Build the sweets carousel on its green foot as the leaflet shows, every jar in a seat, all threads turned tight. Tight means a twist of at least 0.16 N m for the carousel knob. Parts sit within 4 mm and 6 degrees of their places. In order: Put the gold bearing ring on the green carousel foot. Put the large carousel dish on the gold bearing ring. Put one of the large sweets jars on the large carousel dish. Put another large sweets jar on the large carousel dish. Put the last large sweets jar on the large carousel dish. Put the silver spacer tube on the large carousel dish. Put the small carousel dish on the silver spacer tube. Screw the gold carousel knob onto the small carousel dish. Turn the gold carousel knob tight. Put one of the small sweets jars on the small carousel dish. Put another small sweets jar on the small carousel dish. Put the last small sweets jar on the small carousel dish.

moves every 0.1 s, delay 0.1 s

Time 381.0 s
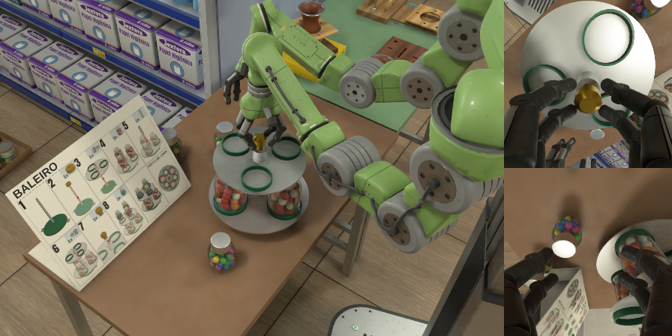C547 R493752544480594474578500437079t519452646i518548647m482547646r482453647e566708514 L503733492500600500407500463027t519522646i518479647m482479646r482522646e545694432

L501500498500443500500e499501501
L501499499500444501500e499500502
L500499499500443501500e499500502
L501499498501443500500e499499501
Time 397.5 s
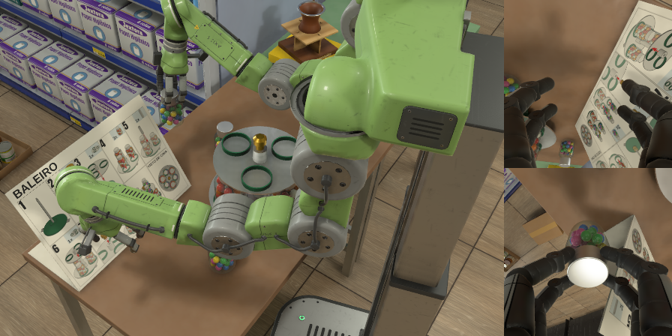C547 R444740540482598493536500407028t519478645i518522646m482522646r482478646e519708513 L421761439509596526405500531079t518547647i518452647m482453647r482547647e491707406

B451483500
R506496501 B444480501
B441478501
B439478500
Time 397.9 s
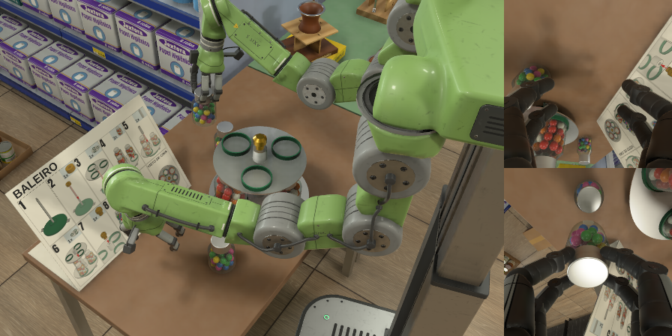C547 R469739541482598493536500407028t519478645i518522646m482522646r482478646e540708513 L446760439508596526405500531079t518547647i518452647m482453647r482547647e513707406

B441479500
B444480500
B451482500
B459485500
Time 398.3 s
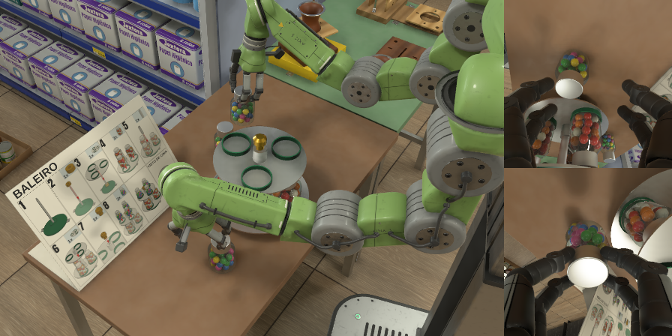C547 R495739542482598493536500407028t519478645i518522646m482522646r482478646e566708514 L472760441508596526405500531079t518547647i518452647m482453647r482547647e539707407

B469489501
B481493500
hold
hold
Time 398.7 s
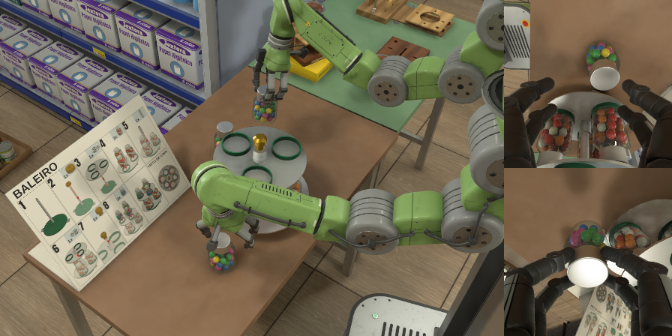C547 R507738542481598493536500407028t519478645i518522646m482522646r482478646e581708515 L485759441508596526405499531079t518547647i518452647m482453647r482547647e554707408

R496499498 B500500500
R497488495500501500500
R499473491500502500500
R496460487501504500500
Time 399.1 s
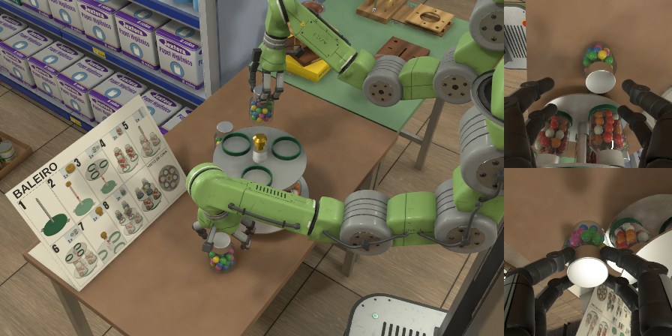C547 R505736541482598493535500406028t519478645i518522646m482522646r482478646e581707515 L483761441509596526405500531079t518547647i518452647m482453647r482547647e554707408

R488455481501505499500
R480460473500507498500
R477471466500510498500
R477484456500512499500
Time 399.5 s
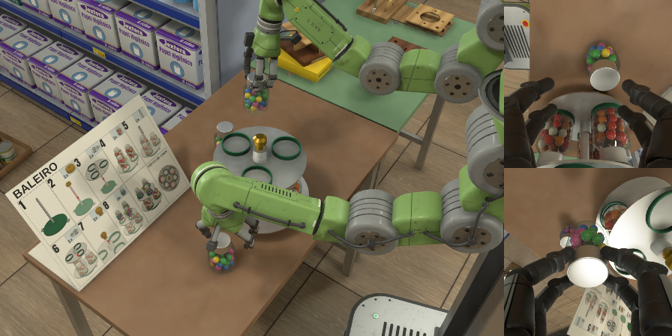C547 R501721534483598495528500404028t519478645i518522646m482522646r482478646e574697513 L485760441508596526405499531079t518547647i518452647m482453647r482547647e555707408

R479495449500513500500
R483505448500513500500
R487509452500512501500
R491510464500510501500
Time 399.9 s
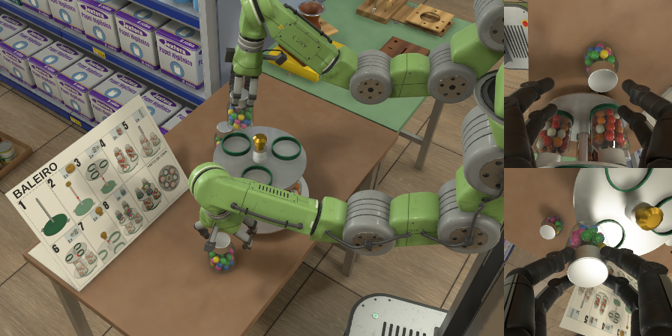C547 R490719514484599498510500400028t519478645i518522646m482522646r482478646e567695503 L484760441508596526405500531079t518547647i518452647m482453647r482547647e554707408

R494507477500507500500
R498503490500504500500
hold
R502499501
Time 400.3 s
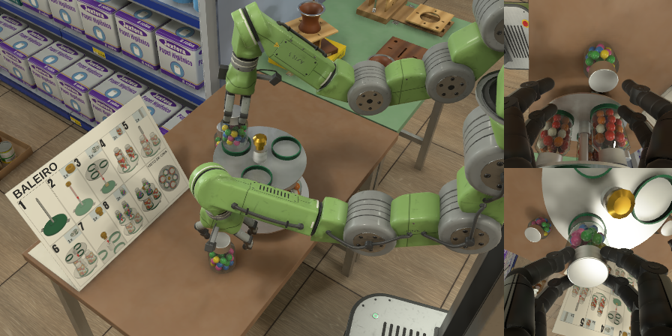C547 R487723503484599501498501400028t519478645i518522646m482522646r482478646e565698497 L484760441508596526405500531079t518547647i518452647m482453647r482547647e554707408

hold
hold
hold
hold
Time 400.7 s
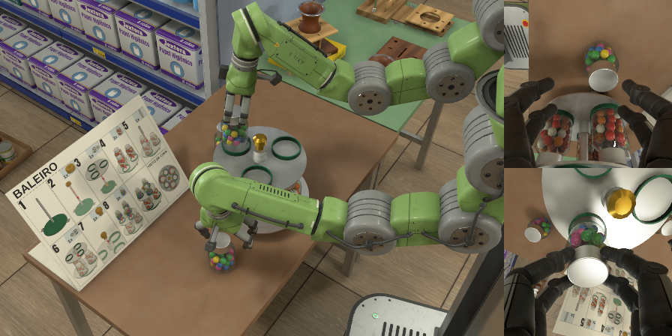C547 R487723503483599501498500400028t519478645i518522646m482522646r482478646e565699497 L484760441508596526405500531079t518547647i518452647m482453647r482547647e555707408

R502498501
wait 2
Ri501478492m501478492r501522492
Rt499514495i501478492m501478492r501522492
Ri501478491m501478491r501522491
Ri501478491m501478491r501522491
R504498500i501478491m501478491r501522491
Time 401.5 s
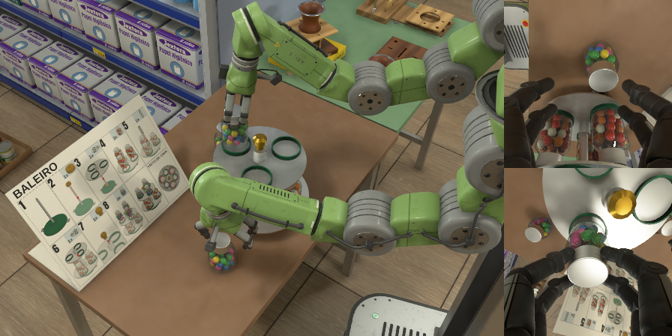C547 R487723503483599501498500400028t519478646i518522646m482522646r482478646e565699498 L484760441508596526405500531079t518547647i518452647m482453647r482547647e554707408

R505500500i501478491m501478491r501522491
R504502499i501478491m501478491r501522491
R503504499i501478491m501478491r501522491
R502506500i501478491m501478491r501522491
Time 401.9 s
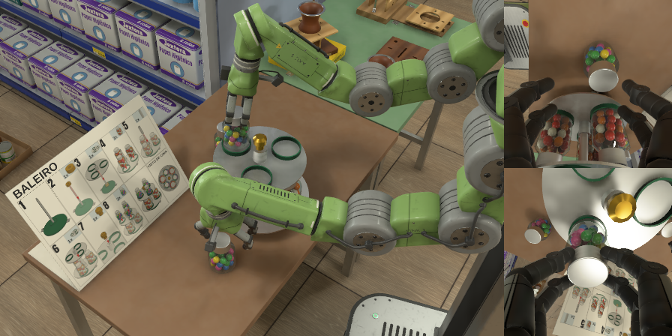C547 R488724503483599501498500400028t519478646i518522646m482522646r482478646e566700497 L484760441508596526405500531079t518547647i518452647m482453647r482547647e554707408

R502508500i501478492m501478492r501522492
R501507500i501478492m501478492r501522492
R502506500i501478491m501478491r501522491
Ri501478491m501478491r501522491
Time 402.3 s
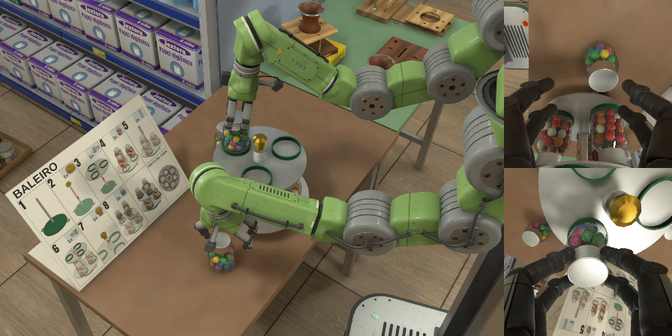C547 R488728503483599501498500400028t519478646i518522646m482522646r482478646e567702497 L484760441508596526405500531079t518547647i518452647m482453647r482547647e554707408

R502499500i501478491m501478491r501522491
Ri501479492m501478492r501522492
Ri501479492m501478492r501522492
R502500500t499513496i501481493m501480493r501520493
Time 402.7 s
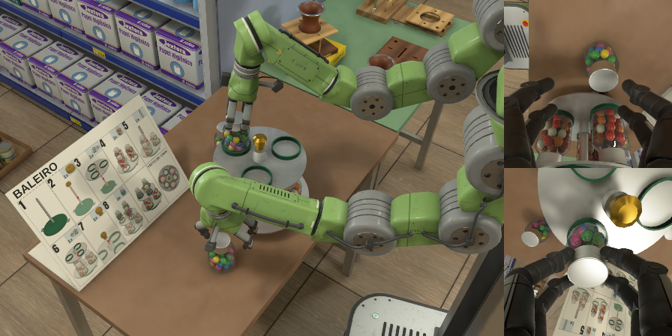C547 R488728503483599501498500400028t519478646i518522646m482522646r482478646e567702497 L484760441508596526405500531079t518547647i518452647m482453647r482547647e554707408

R502500500500501500500t500506498i501491497m501491497r501509497 L497499503498497501500
Rt500499500i500500501m500500501r500501500 L491500508495494501500
Ri500501500m500501500r500499500 L490502509495492502500
Rt500499500i500502500m500502500r500499500 L493504506495492502500
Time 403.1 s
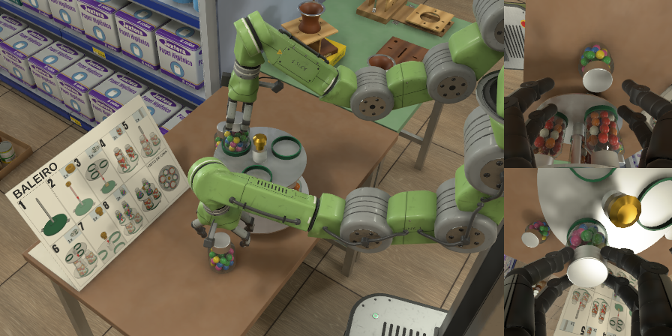C547 R488728503483599501497500400031t519476646i518523647m482523646r482476646e567703497 L481760443506597523403500526079t518547647i518452647m482453647r482547647e553706409

R501499500500499500500t500498500i500502500r500499500 L495507503496494501500
Rt500496500i500504500m500504500r500497500 L497510503497498501500
R502490500t500489500i500511500m500511500r500490500 L499508502498500501500
R502479500t500484500i500516500m500516500r500482499
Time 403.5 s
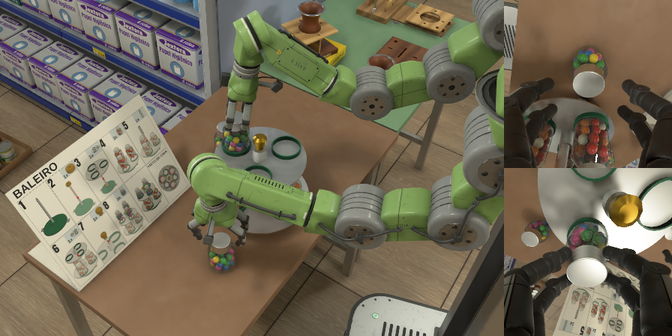C547 R488728503484599501498500400037t519473646i518526646m482526646r482473647e566702497 L479764444504598518402500519079t518547647i518452647m482453647r482547647e551707411

R500473505499504501500t500482500i500519500m500518500r500479499
R498473514499509501500t500487500i500515500m500514500r500485500
R494479529500513501500m500509500r500493500
R489488544500516501500
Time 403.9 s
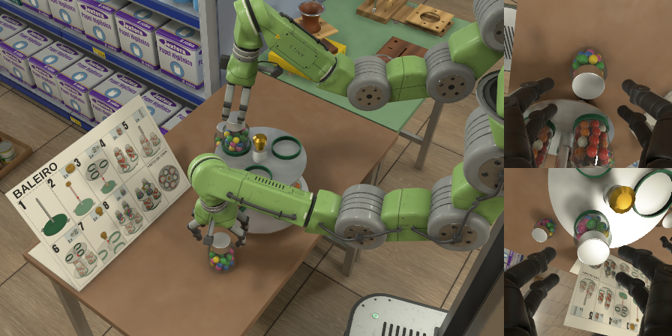C547 R487717507482598501490499401075t519454646i518545647m482545647r482453646e564696499 L479765444503598517402500519079t518547647i518452647m482453647r482547647e551707412

R488501552501516503500
R489515553502514505500
R492532546502512507500
R495546539503510508500
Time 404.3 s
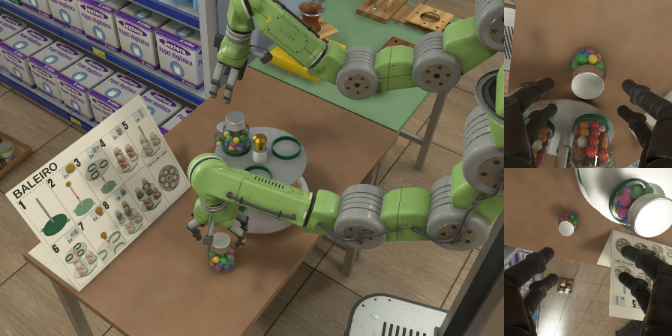C547 R482719526480598506471500404078t519453646i518547647m482547646r482453646e560696507 L479765444503598517402500519079t518547647i518452647m482453647r482547647e551707412

R497557530503508508500
R498562522503507506500
R499563516502507505500
R499562512502508504500
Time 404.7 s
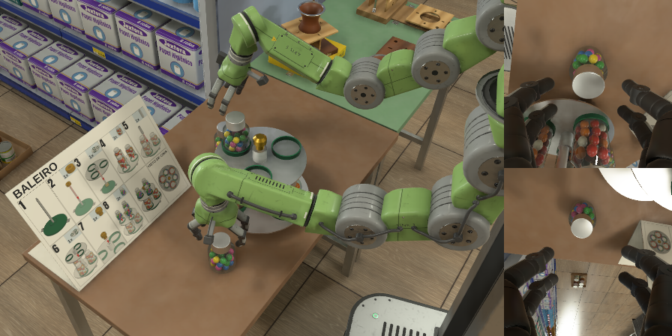C547 R479745541473595513457500410078t519453646i518547647m482547646r482453646e566706511 L479764444503598517402499519079t518547647i518452647m482453647r482547647e552707412

R500552507501507503500
R501538502501506503500
R501520500
R502508498
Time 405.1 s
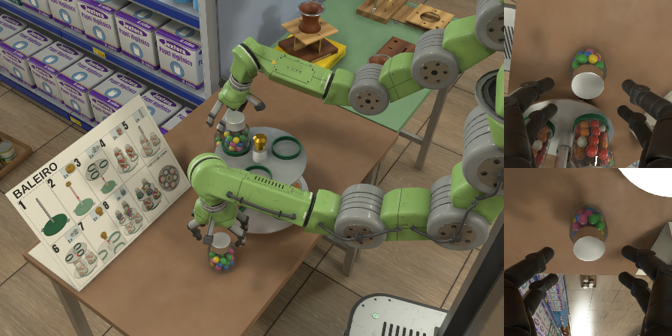C547 R479764544472594517449500414078t519453646i518547647m482547646r482453646e570710511 L479765445503598517402500519079t518547647i518452647m482453647r482547647e551707412

hold
hold
hold
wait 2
L501500501
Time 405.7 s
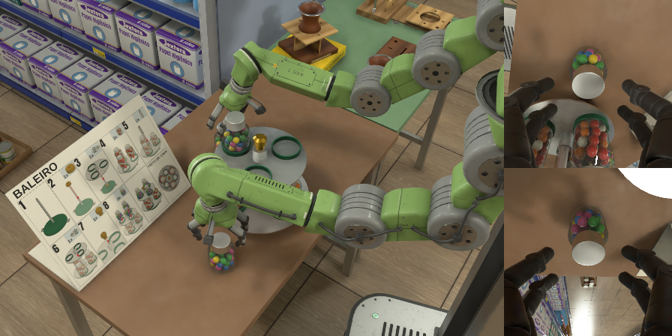C547 R479765544471594517449499414078t519453646i518547647m482547646r482453646e571711510 L479765444503598517402500519079t518547647i518452647m482453647r482547647e551707412

hold
hold
hold
R501493500500501500500 L501507499499500500500t500495500i500504500m500503500r500496500
R500489500 L501516499t500490500i500509500m500508500r500491500
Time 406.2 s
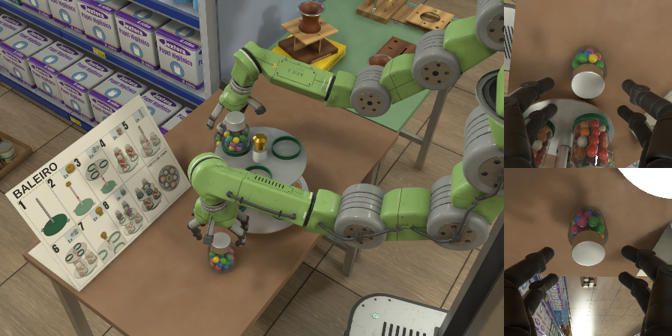C547 R479765544471594517449499414078t519453646i518547647m482547646r482453646e571711510 L479765445503598517402500519079t518547647i518452647m482453647r482547647e551707412

R500495500 L501519499t500488500i500512500m500511500r500488500
R501505500501500500500 L501517499500499500500t500488500i500512500m500511500r500488500
R502506500 L501511499t500488500i500512500m500512500r500488500
R501502499 L501505499t500488500i500512500m500512500r500488500
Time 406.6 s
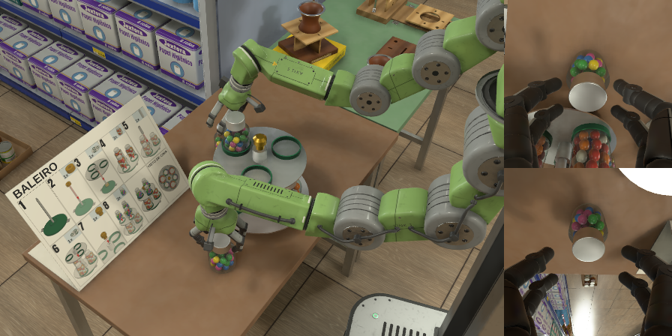C547 R478764544471594518448500415078t519453646i518547647m482547646r482453646e571711510 L479772445504599516402500519056t518535647i518463647m482462647r482537647e551709412

L501501499t500488500i500512500m500513500r500488500
Lt500488500i500512500m500513500r500487500
Lt500495500i500512500m500513500r500488500
Lt500496498i500506498m500507497r500494498
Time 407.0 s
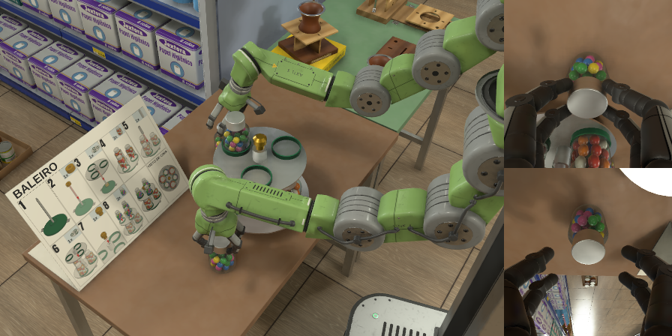C547 R478765544471594518448500415078t519453646i518547647m482547646r482453646e571711510 L479774444503599516402500519032t518523647i518475647m482475648r482524647e551709412

Lt500491496i500513495m500513494r500489495
L501499500t500485493i500519491m500520491r500481491
L501489500t500487495i500516494m500517494r500483493
L501476501500499500500r500484494
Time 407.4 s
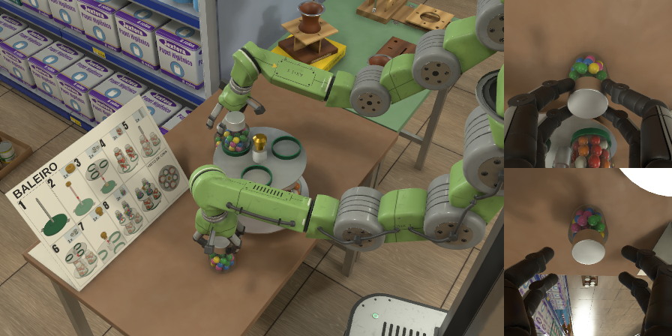C547 R478765544471594518448500415078t519453646i518547647m482547646r482453646e571711510 L479774444503599516402500519029t519522646i518477646m482476646r482522646e551709412

L500459504500496501500t499487495i500518493m500519493r500482493
L499446507500493500500t499485494i500521492m500521492r500480492
L499438508501493500500t499484494i500523491m500524491r500478491
L501436509501493500500
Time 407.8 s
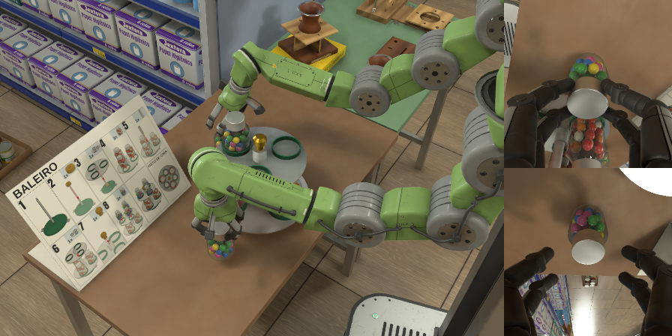C547 R478765544471594518448500415078t519453646i518547647m482547646r482453646e571711510 L478759446502599517401500513028t519521646i518477646m482477646r482522646e551705412

L503435510502493499500
L506437511502493499500
L512443514502493499500
Re497498501 L518450518502492500500e505474506
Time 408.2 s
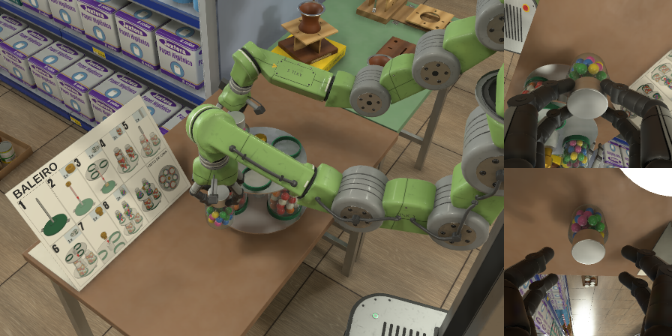C547 R478765544471594518448500415078t519453646i518547647m482547646r482453646e571711510 L479733450500598519400500503028t519521646i518477646m482477646r482522646e549695414

Re497498501 L524465525501493500500e511479508
Re497498501 L529481530500494499500e515486510
R502499500 L534497536498495499500e517497513
L534506538497495499500
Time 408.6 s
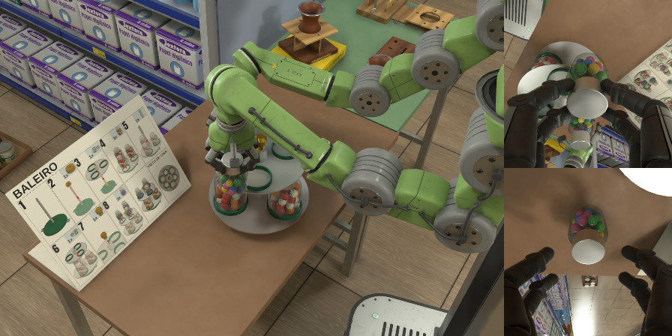C547 R478765544471594518448500415078t519453646i518547647m482547646r482453646e571711510 L489718460498598521400499492028t519521646i518477646m482477646r482522646e555687417

L528509531497495499500
L518507520499496499500
L509504509500498500500
L504500502500499500500
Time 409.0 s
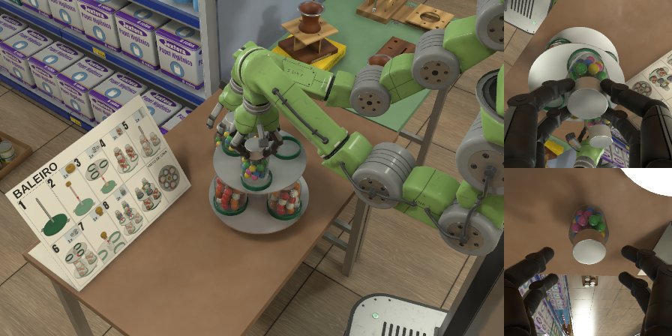C547 R479765545471594518448500415078t519453646i518547647m482547646r482453646e571711510 L500721473497599516401500485028t519521646i518477646m482477646r482522646e560690422

hold
L501498498
hold
hold
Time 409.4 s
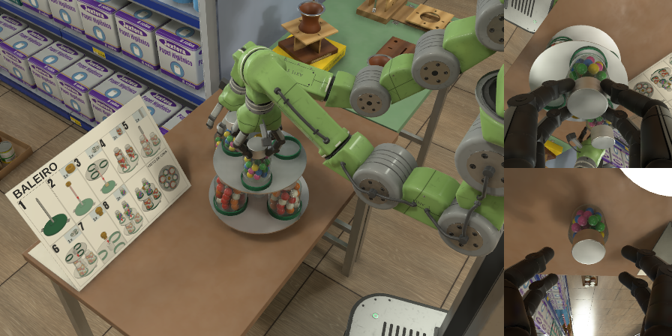C547 R478765544471594518448500415078t519453646i518547647m482547646r482453646e571711510 L501722474497599516401500484028t519521646i518477646m482477646r482522646e561691423

L501501498
L501505497
L501507498
L501508499
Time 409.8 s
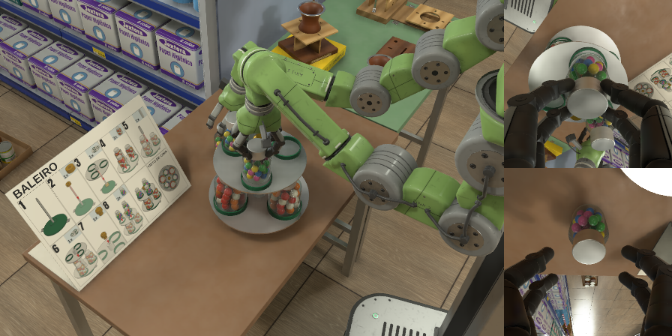C547 R478765544471594518448500415078t519453646i518547647m482547646r482453646e571711510 L500723473497599516401500484028t519521646i518477646m482477646r482522646e561691422

L501509499
L501508499
L502504499
hold
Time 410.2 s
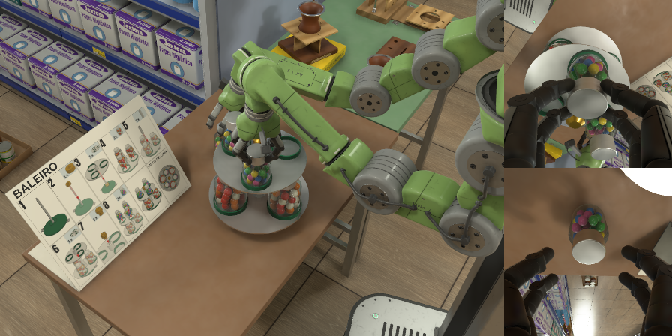C547 R478765544471594518448500415078t519453646i518547647m482547646r482453646e571711510 L500727473497599516401500484028t519521646i518477646m482477646r482522646e561694422

hold
hold
R501507499t499507500i500494500m500494500r500506500 L501500499500501500500t500492497i500512496m500512496r500489496
R501515498t499512500i500489500m500489500r500512500 Lt500499500i500501500m500501500r500499500
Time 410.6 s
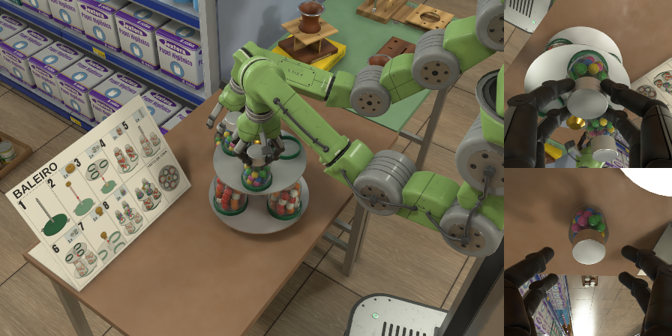C547 R478765544471594518448500415078t519453646i518547647m482547646r482453646e571711510 L501728473497599516401500484028t519521646i518477646m482477646r482522646e561694422

R501518498t500513500i500488500m500488500r500513500 Lt500501500i500499500m500499500r500501500
R501516499t500512500i500488500m500488500r500512500 L501499499500499500500t500501500i500498500m500498500r500501500
R501511499t500511500i500488500m500488500r500512500 Lt500502500i500498500m500498500r500501500
R501504499t500511500i500488500m500488500r500512500 L501498499t500502500i500498500m500498500r500502500
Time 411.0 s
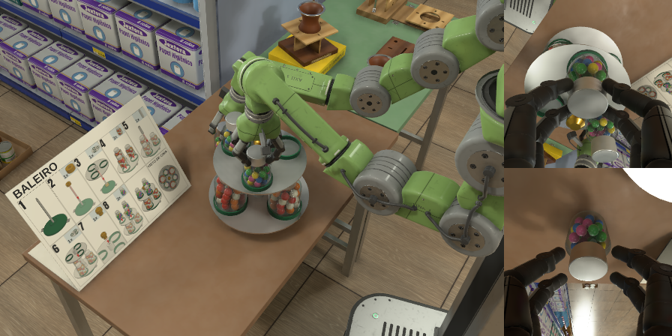C547 R478773544471594518448500415050t518468646i518534647m482534647r482466646e571711510 L500728473498599516401500484033t519524646i518475646m482474647r482524646e561694422

R502500500t500511500i500488500m500488500r500512500 L501490499t500509500i500491500m500492500r500509500
Rt500511500i500488500m500488500r500511500 L502483498t499514500i500486500m500487500r500516500
Rt501500500i500499500m500497500r500505500 L503484494502499501500t499518500i500482500m500483500r500519500
R501500499t500505497i500489496m500489496r500508497 L503492486504499501500t500518500i500481500m500481500r500519500
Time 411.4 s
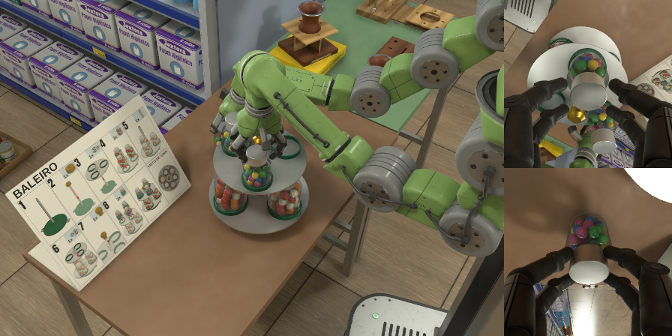C547 R479773544471594518448500415033t518477647i518526648m482525648r482477647e571711510 L501723473497599517401500484053t519534647i518465647m482466647r482535647e561692422

Rt500512495i500479492m500480492r500517493 L505500472507498501500t500516500i500484500m500484500r500515500
R501498499t499515495i500477491m500478491r500520492 L506507459508498501500i500490500
R502488499500499500500t500511496i500483494m500484494r500516494 L503516449509499502500
R502476500500498500500 L499523445510500502500
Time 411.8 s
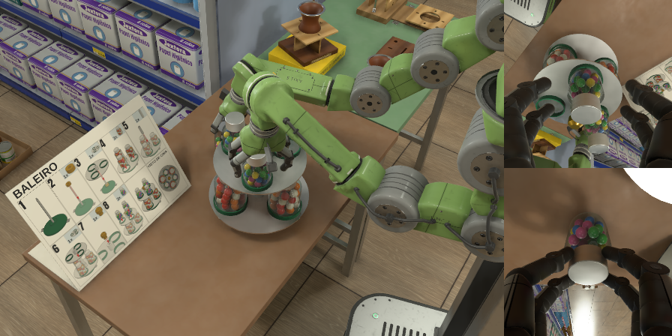C547 R479773544471594518448500415030t519477646i518524646m482523646r482477646e571711510 L502724460495596527402500481088t518552647i518448647m482448647r482552647e567697414

R507461501500495500500t500513496i500481494m500482494r500518494 L495530446509500501500
R515450500499491499500t499514495i500479492m500480493r500521492 L492533448507499501500
R519443500499490499500t499516494i500476491m500478491r500523491 L491533452505499501500
R521440498499490499500 L492530457504498501500
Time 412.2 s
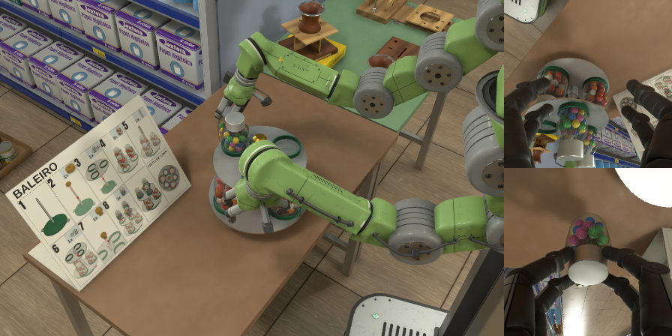C547 R483756544470594514456500410030t519477646i518524646m482523646r482477646e573713510 L499737438493592539402500481090t518553647i518447647m482447647r482552647e574707403

R524439494499491498500 L495524467503498501500
R526440490499491498500m500478492 L498516478502499501500
R528444483500491498500 L500508489
R530449477500492498500
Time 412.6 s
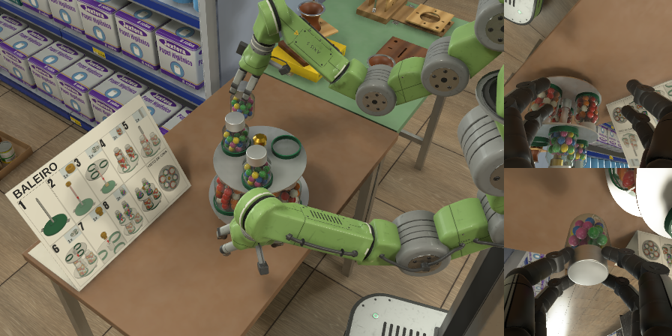C547 R493732541469595510469500405030t519477646i518523646m482523646r482477646e575712512 L496746425491590543402501479090t518553647i518447647m482447647r482552647e576711399

R528462471499494499500
R526474469499496499500
R526483465500496499500
R530492455500497500500
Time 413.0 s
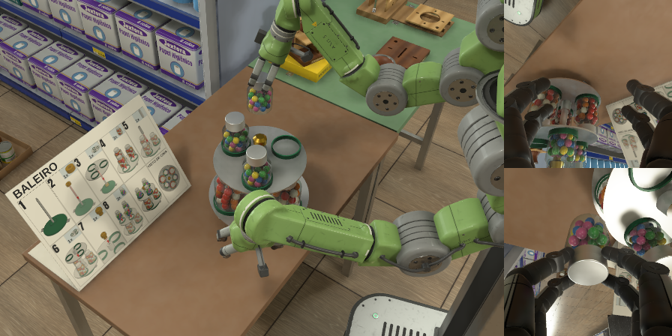C547 R504717529469595507476500403030t519477646i518523646m482523646r482477646e579708508 L496747425491590543402500479090t518553647i518447647m482447647r482552647e576711399

R532501448
R531508447500499501500e539504476 Le499501500
R526511453e523502487 Le501497500
R519511465499498501500
